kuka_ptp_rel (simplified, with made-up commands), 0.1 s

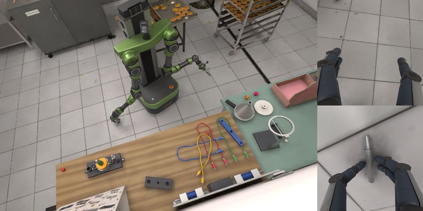R joints 97 3 60 -35 -32 -126, -4 -617 17, 1 0 -100, 59 81 1, 25, tips 0 -21 145, 12 19 146, -12 24 147. L joints 72 -17 125 41 -77 79, 267 574 319, 17 55 -82, 95 -30 0, 126, tips 0 75 145, 12 -74 147, -12 -74 147. Torso joints 60. Base. Camera 1194 -580 2047, -45 22 -87, 58 81 -10

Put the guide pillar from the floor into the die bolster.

R: PTP_REL {A1 -0.17, A2 0.10, A3 -0.10, A4 -0.60, A5 -0.34, A6 0.61}
R: GRIP(15.4)
R: SET_thumb({thumb_x 0.0, thumb_y 1.5, thumb_z 0.0})
R: SET_index({index_x 0.0, index_y -1.3, index_z 0.0})
R: SET_middle({middle_x 0.0, middle_y -1.4, middle_z -0.8})
